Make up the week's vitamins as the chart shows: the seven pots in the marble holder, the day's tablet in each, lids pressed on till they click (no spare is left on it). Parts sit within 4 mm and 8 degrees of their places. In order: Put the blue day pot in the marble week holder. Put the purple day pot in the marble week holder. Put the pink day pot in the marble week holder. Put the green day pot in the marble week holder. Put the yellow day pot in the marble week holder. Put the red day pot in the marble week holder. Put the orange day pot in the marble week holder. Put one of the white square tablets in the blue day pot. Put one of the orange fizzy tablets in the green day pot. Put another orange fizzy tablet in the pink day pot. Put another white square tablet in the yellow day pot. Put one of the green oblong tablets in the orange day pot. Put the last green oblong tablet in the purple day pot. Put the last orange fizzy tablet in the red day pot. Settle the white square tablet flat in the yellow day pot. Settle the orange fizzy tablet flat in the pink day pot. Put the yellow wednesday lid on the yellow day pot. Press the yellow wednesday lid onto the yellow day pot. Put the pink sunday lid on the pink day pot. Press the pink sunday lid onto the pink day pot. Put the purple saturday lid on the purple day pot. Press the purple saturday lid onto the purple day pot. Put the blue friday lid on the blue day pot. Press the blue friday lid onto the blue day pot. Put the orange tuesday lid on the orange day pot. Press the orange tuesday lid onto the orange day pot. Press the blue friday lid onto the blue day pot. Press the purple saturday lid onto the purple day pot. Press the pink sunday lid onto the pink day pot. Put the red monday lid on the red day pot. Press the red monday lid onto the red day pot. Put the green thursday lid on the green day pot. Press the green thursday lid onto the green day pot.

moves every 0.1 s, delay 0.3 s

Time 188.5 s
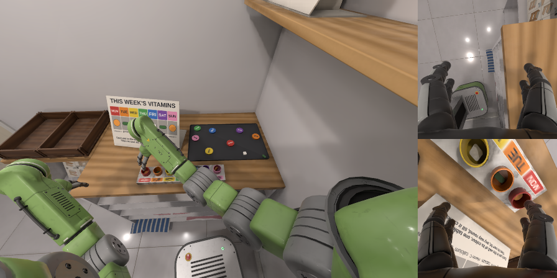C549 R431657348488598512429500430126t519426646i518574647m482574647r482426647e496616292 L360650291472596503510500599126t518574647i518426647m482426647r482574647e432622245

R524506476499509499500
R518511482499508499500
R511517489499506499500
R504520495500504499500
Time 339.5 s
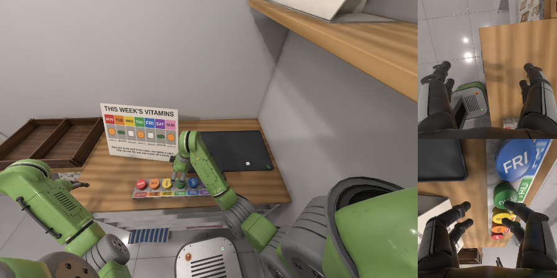C549 R461659327464593498504499400059t519463647i518538646m482536647r482463646e527636274 L360651291472596503510500599126t518574647i518426647m482426647r482574647e431625246

R503522502i500500505
Ri500501507
hold
Ri500500508
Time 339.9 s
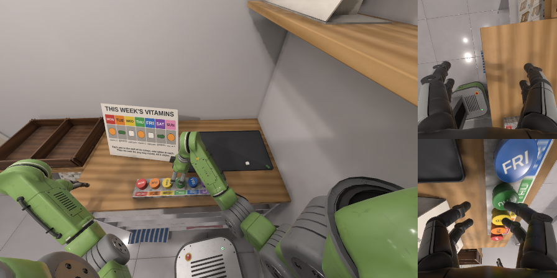C549 R461660328464593497504498400057t519463647i518536642m482536647r482463646e526636277 L360651292472596503510500599126t518574647i518426647m482426647r482574647e431625248

R503519500i500500508
R503509500i500500508
R503499498i500501508
R503494486504500501500
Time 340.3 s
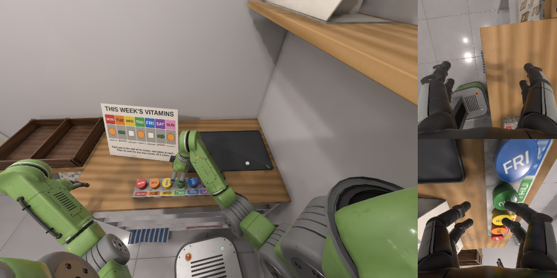C549 R461660328464593496504497400058t519463647i518537643m482536647r482463646e526636277 L360650292472596503510500599126t518574647i518426647m482426647r482574647e431625248

R502492474i500503503
R502501473i500504500
R502511481i500501497
R502513491i500499496
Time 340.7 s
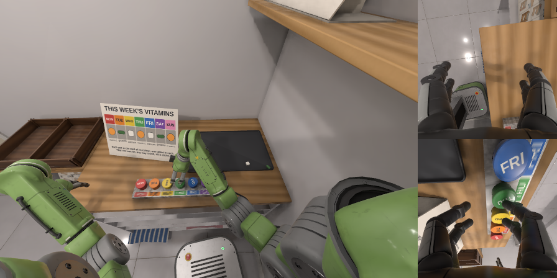C549 R462658325465594497504498400055t519463647i518534651m482536647r482463646e527635274 L360651291472596503510500599126t518574647i518426647m482426647r482574647e431624246

R501508498i500499496
hold
R501501500
hold
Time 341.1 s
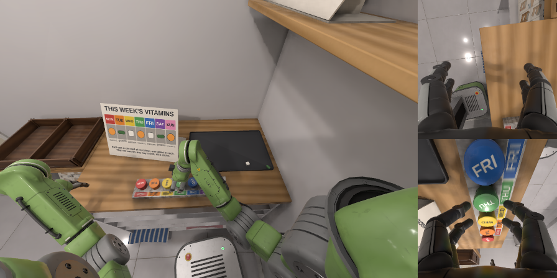C549 R462661318464593499504500400058t519463647i518537649m482536647r482463646e530639269 L360650292472596503510500600126t518574647i518426647m482426647r482574647e431625247

hold
Rt500503500i500497500m500497500r500503500
Rt500508500i500492500m500492500r500508500
Rt500502500i500498500m500498500r500501500
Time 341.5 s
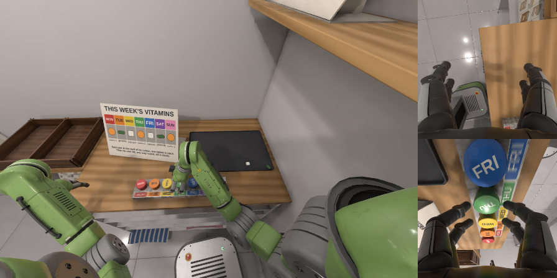C549 R462662317464593499504500400057t519463647i518536647m482536647r482463646e530639267 L360651291472596503510500599126t518574647i518426647m482426647r482574647e431624246

Rt500505499i500493499m500492499r500507499
Rt500509498i500487497m500486497r500513498
Rt500513497i500482496m500482496r500519496
hold
